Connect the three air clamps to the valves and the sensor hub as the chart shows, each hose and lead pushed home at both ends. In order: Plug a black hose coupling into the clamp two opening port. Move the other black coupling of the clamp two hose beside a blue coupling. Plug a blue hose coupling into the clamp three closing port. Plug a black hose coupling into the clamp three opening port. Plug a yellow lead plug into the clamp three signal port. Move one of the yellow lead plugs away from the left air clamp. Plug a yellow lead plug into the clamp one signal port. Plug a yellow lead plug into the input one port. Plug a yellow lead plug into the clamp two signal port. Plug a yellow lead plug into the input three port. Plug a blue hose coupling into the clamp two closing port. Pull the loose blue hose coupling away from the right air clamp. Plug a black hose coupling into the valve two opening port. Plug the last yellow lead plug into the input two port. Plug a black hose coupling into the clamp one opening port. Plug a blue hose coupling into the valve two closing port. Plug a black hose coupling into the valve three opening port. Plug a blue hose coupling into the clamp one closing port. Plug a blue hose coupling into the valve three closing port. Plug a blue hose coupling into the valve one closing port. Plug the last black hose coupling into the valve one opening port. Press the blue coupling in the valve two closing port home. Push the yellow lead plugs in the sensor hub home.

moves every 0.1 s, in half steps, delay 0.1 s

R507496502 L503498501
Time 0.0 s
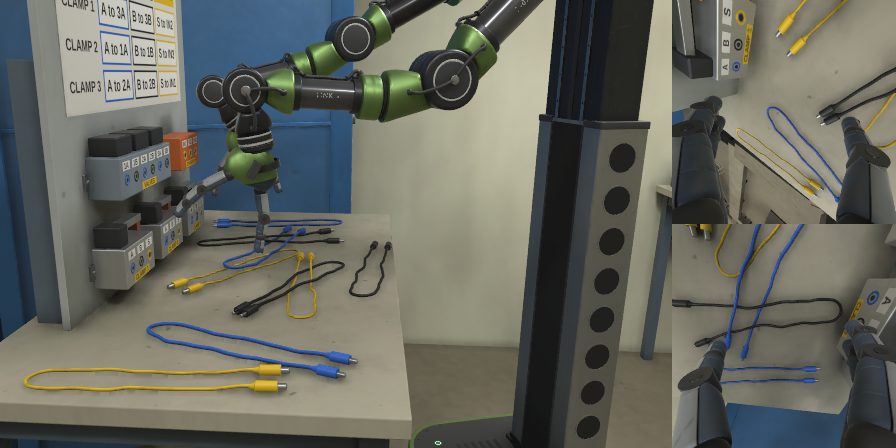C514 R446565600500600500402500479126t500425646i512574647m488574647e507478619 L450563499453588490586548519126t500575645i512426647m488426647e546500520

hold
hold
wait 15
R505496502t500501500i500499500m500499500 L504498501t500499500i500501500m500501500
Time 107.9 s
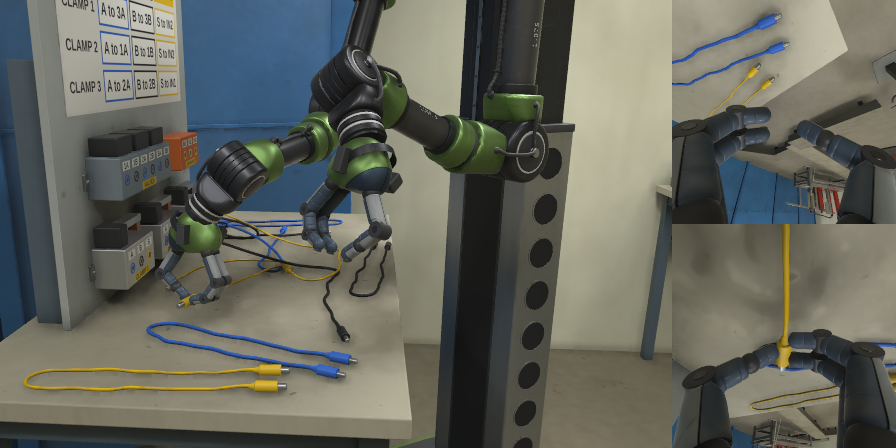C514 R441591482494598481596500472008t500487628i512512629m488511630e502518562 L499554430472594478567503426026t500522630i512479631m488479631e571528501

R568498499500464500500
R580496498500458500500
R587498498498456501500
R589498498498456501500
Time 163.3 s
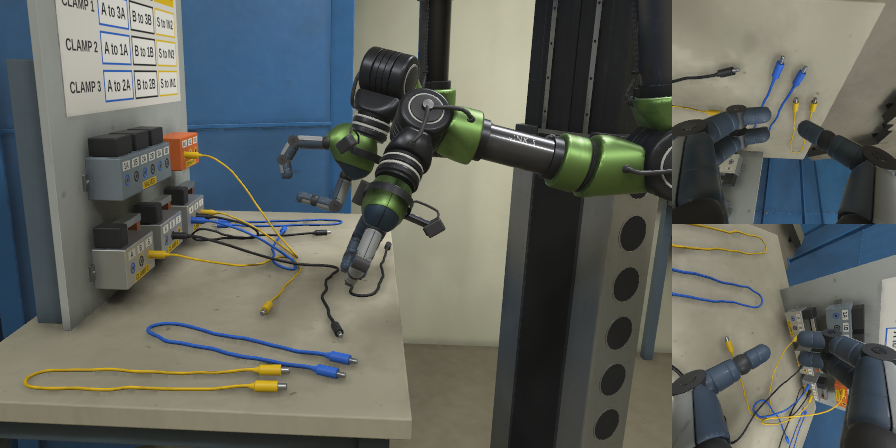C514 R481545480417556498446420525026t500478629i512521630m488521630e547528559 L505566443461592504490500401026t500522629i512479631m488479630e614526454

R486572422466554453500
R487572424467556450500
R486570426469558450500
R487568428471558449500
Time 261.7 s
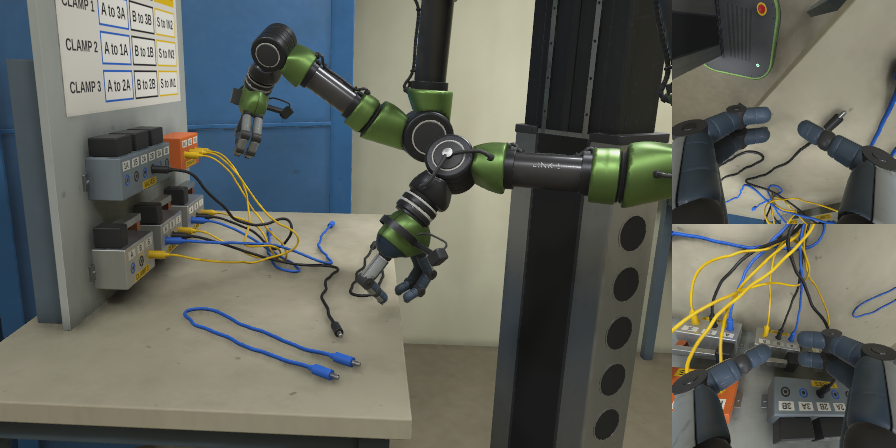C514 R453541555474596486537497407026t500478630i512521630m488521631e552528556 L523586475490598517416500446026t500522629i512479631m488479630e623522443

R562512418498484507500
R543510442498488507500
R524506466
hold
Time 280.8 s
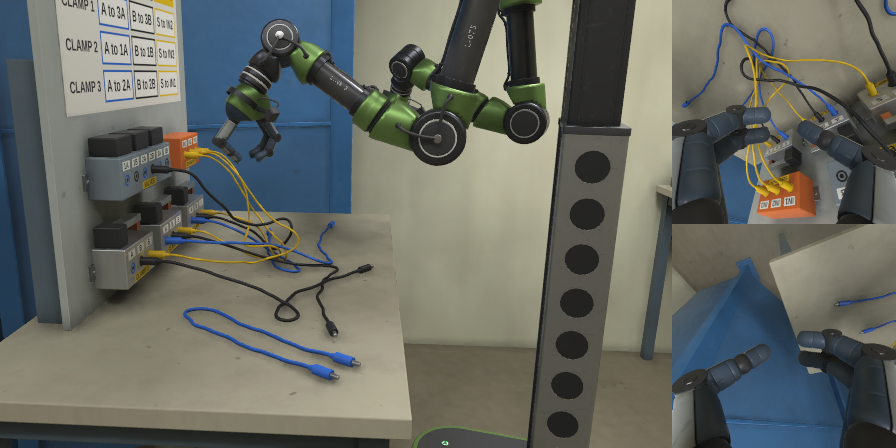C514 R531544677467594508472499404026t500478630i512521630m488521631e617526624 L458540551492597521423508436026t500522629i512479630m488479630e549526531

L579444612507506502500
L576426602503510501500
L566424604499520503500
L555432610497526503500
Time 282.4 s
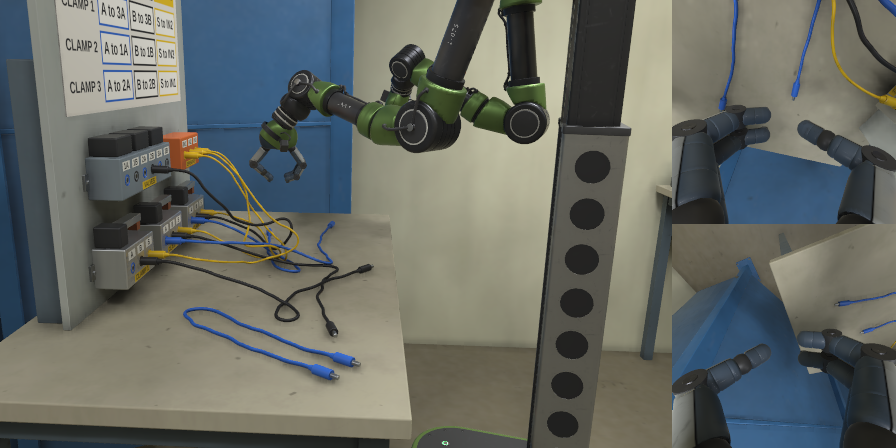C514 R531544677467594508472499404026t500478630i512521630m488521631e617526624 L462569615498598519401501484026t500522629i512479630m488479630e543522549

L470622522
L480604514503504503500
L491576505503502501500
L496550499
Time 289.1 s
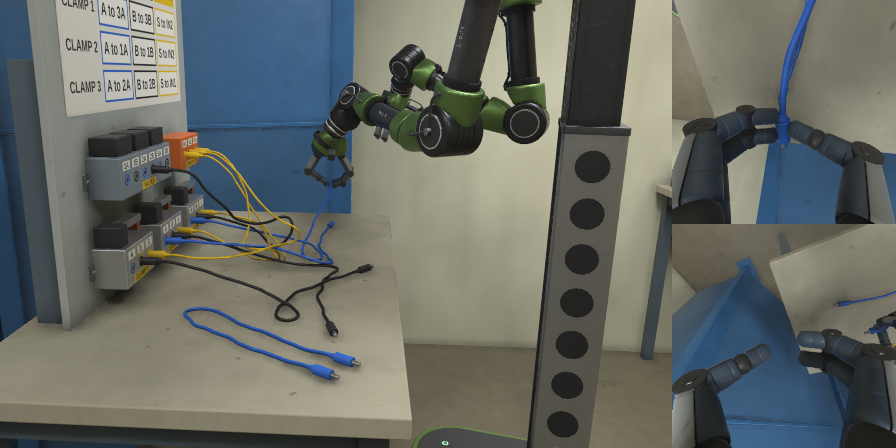C514 R531544677467594508472498404026t500478630i512521630m488521631e617526624 L496568628501598522400502498007t500511627i512487630m488488630e557526543

L520452367500468494500
L513456366501468496500
L504458364501466496500t500491495
L499460362501466496500
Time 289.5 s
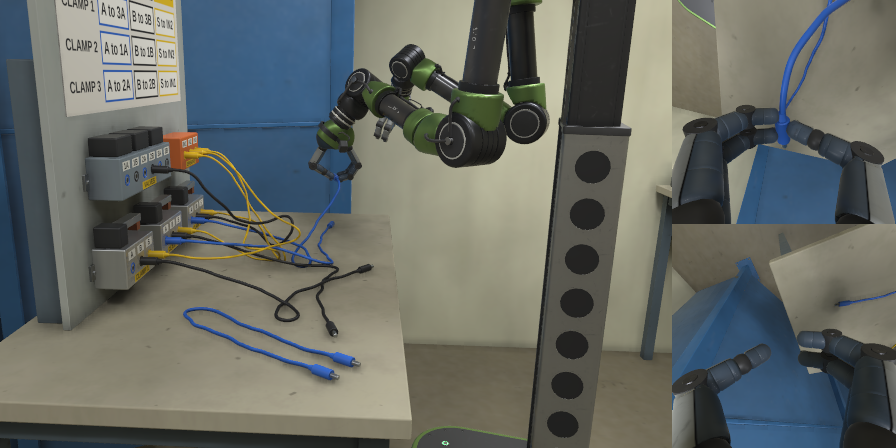C514 R531544677467594508472498404026t500478630i512521630m488521631e617526624 L499560607500597523402505480007t500511627i512487630m488488630e565528530

L496460361501464496500
L494462362501464496500
L491462363501464496500
L485462365500462494500
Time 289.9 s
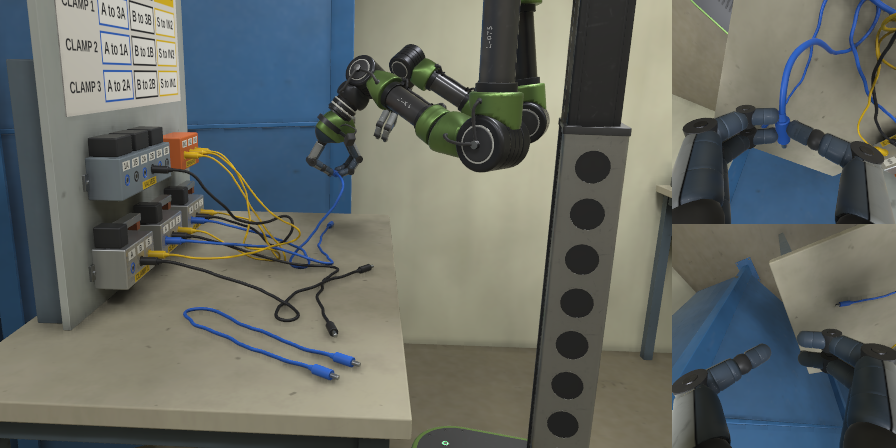C514 R531544677467594508472499404026t500478630i512521630m488521631e617526624 L498554584498597524408508461007t500511627i512487630m488488630e573528521

L475460367502460495500
L467460367502458495500
L457460371502456495500
L450458374501454496500
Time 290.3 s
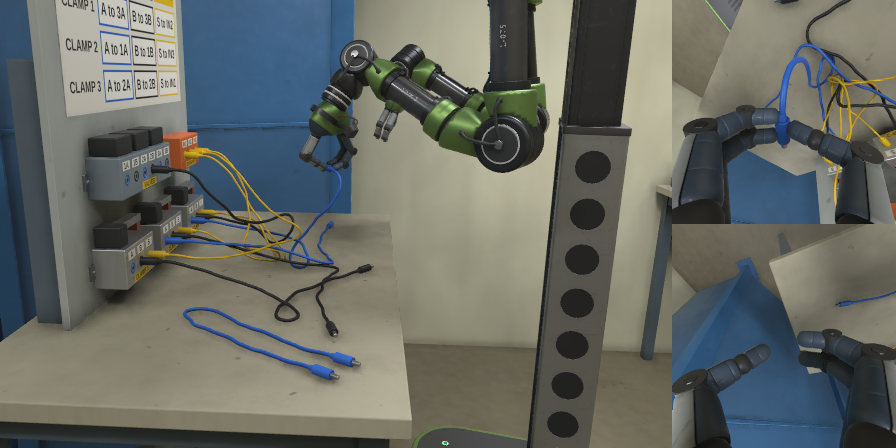C514 R531544677467594508472499404026t500478630i512521630m488521631e617526624 L493548563496597525420512442007t500511627i512487630m488488630e578527520

L444458376501454496500
L441458379502452495500
L432460384502452495500
L422464392502452495500
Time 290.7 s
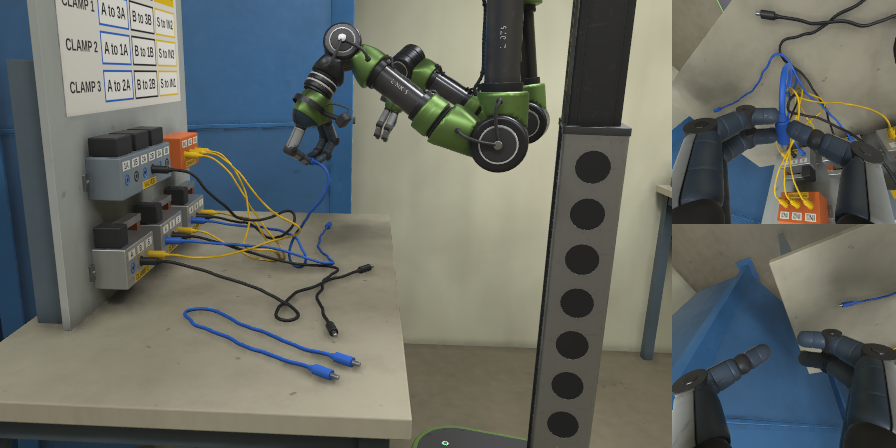C514 R531544677467594508472499404026t500478630i512521630m488521631e617526624 L483541544492596526438515423007t500511627i512487630m488488630e571528525

L407468402502452495500
L396472412503452497500
L385476423503450497500
L379480431503452497500
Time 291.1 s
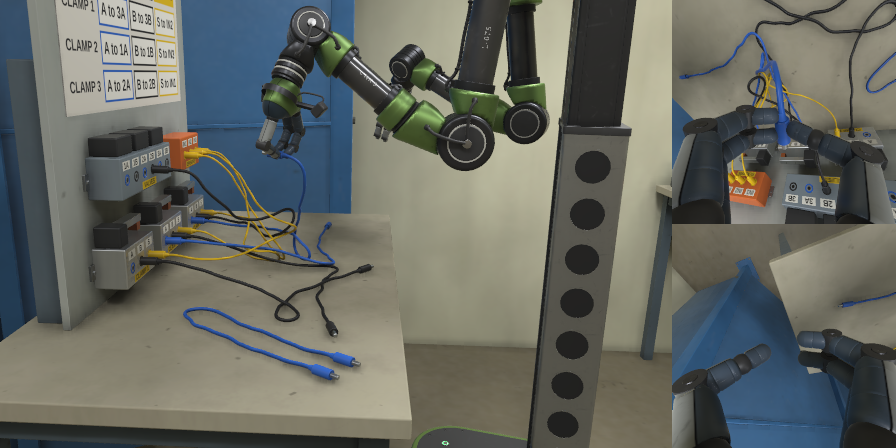C514 R531544677467594508472499404026t500478630i512521630m488521631e617526624 L467536529487596526461519410007t500511627i512487630m488488630e553527527

L372490442503456497500
L368500454501462497500
L367516468502470499500
L370528481502478499500
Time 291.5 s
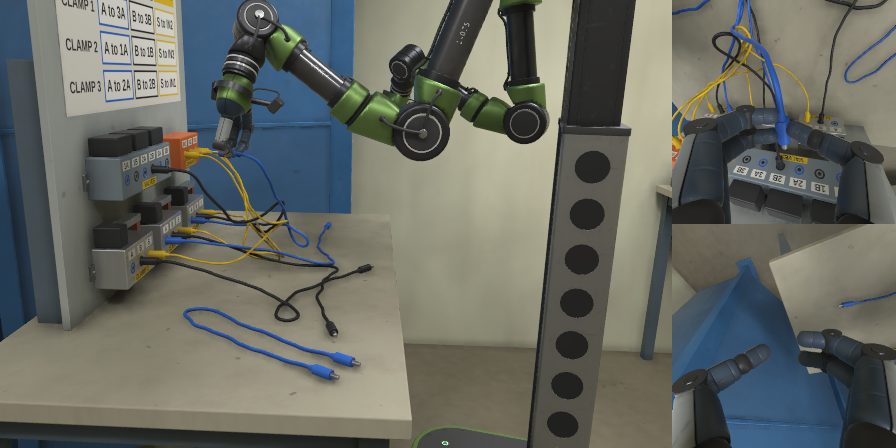C514 R531544677467594508472499404026t500478630i512521630m488521631e617526624 L445536520484596524483521404007t500511627i512487630m488488630e533521525

L384536491501486502500
L403536497501492502500
L430532500
L454524502
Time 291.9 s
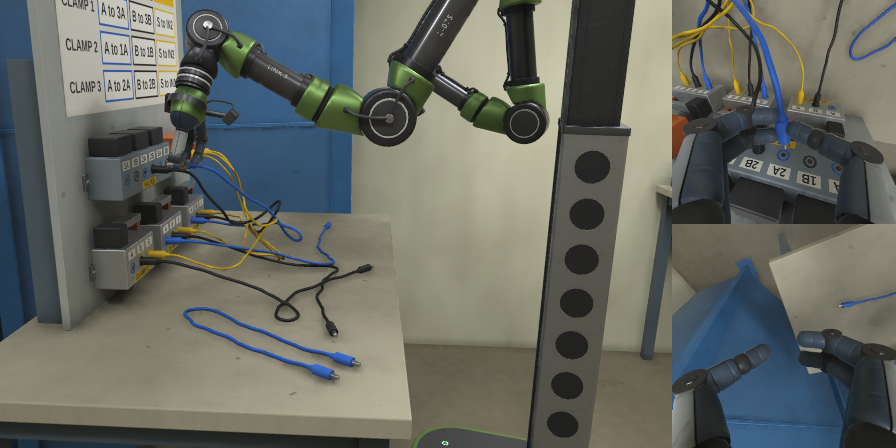C514 R531544677467594508472499404026t500478630i512521630m488521631e617526624 L428542519483596524490522403007t500511627i512487630m488488630e520515525

L474516503
L486508503
Lt500494497i500506497m500506497
hold
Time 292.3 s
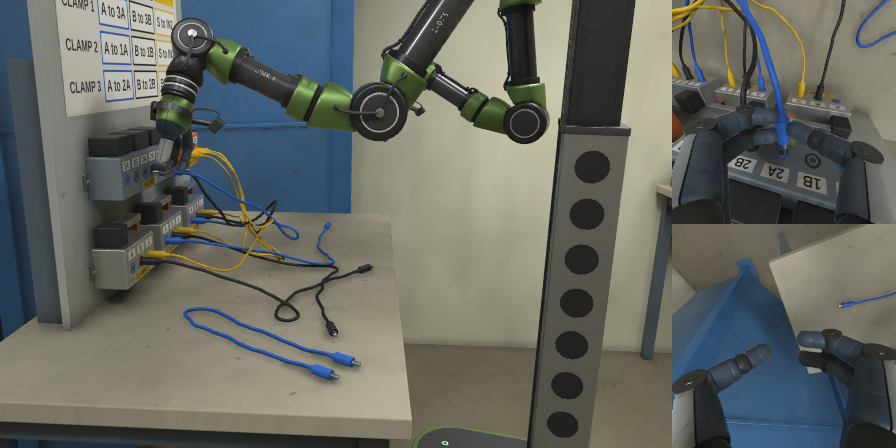C514 R531544677467594508472499404026t500478630i512521630m488521631e617526624 L424545520482595524490522403007t500511627i512487630m488488630e518514525

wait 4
L503498501
hold
hold
L500496500499506498500
L496494499499512496500
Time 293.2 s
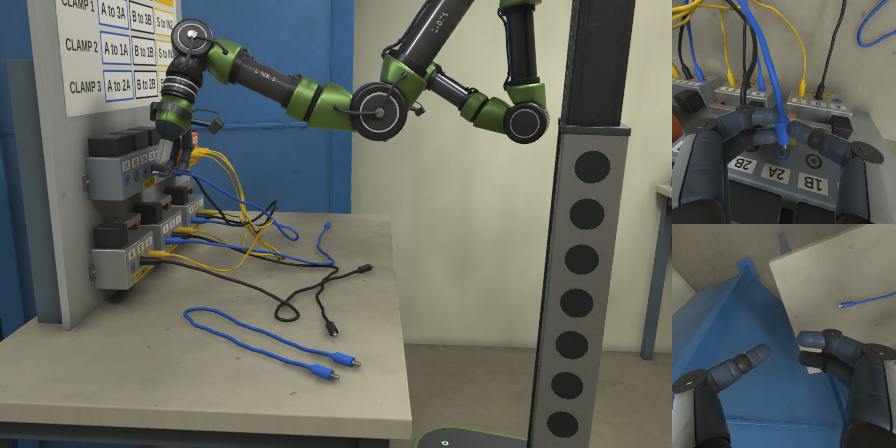C514 R531544677467594508472499404026t500478630i512521630m488521631e617526624 L424545520482595524489522403007t500511627i512487630m488488630e518514525

L489492500498518494500
L487492500498520494500
L487496500499516496500
L489500500
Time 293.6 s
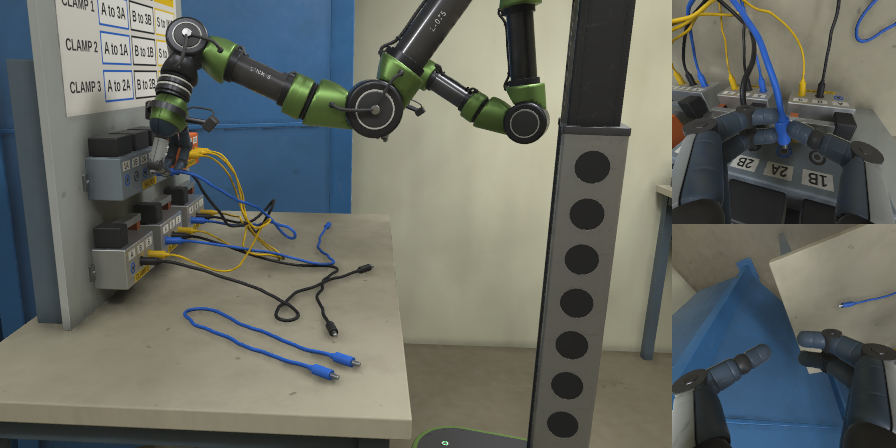C514 R531544677467594508472499404026t500478630i512521630m488521631e617526624 L422544520487596524481522404007t500511627i512487630m488488630e515512525

L489502500
L489502500
L490500502
L490498502
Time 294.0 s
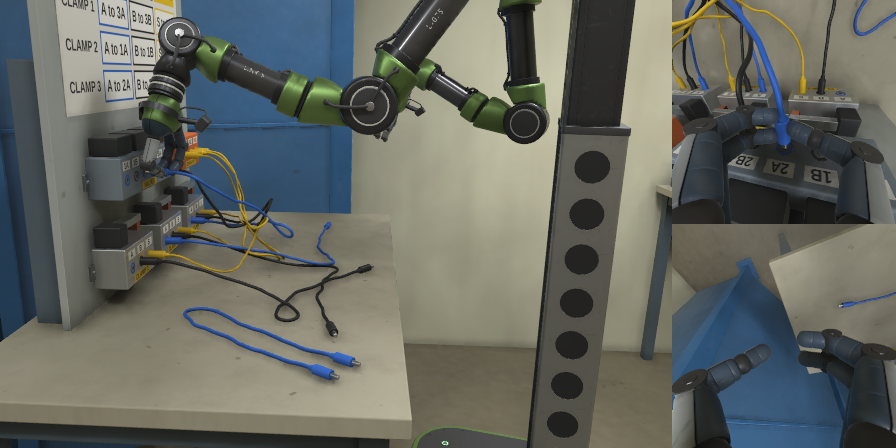C514 R531544677467594508472499404026t500478630i512521630m488521631e617526624 L420545520488596524479522405007t500511627i512487630m488488630e513511525

L492496501
L492494501t500493496i500507496m500507496
Lt500492495i500508496m500508496
Lt500491494i500509495m500509495
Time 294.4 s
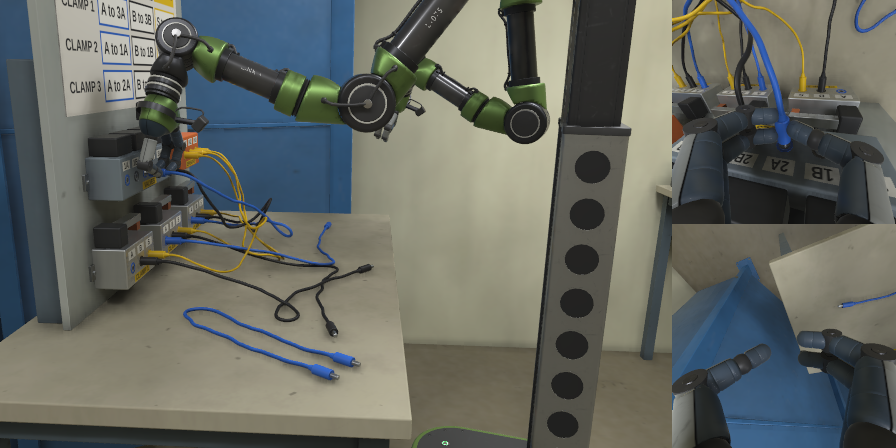C514 R532544677467594508472499404026t500478630i512521630m488521631e617526624 L419544520488596524479522405007t500511627i512487630m488488630e512510525

hold
Lt500491495
hold
hold
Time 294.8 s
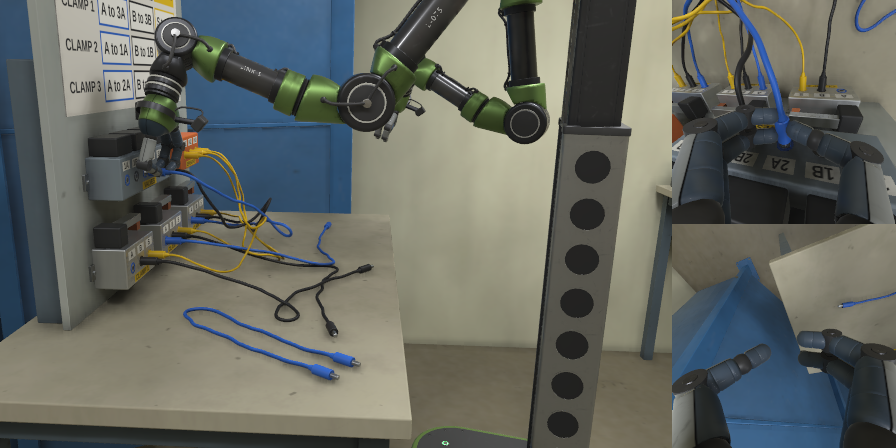C514 R531544677467594508472499404026t500478630i512521630m488521631e617526624 L419544520488596524479522405006t500510627i512487630m488488630e512510525

hold
L496498499t500490494i500511495m500511495
L489498500t500487492i500512493m500512493
L483498500i500513493m500513493
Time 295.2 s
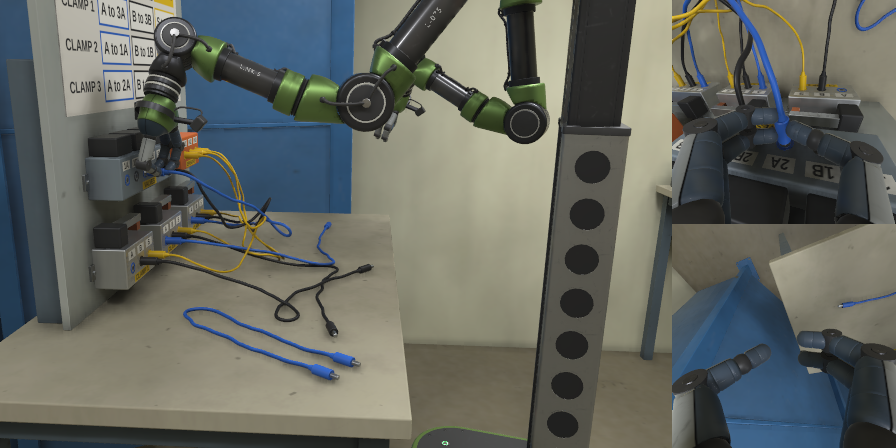C514 R531544677467594508472499404026t500478630i512521630m488521631e617526624 L418544520488596524479522405006t500510626i512487631m488488630e512510525

L477498500
L474498499
L472500500
hold
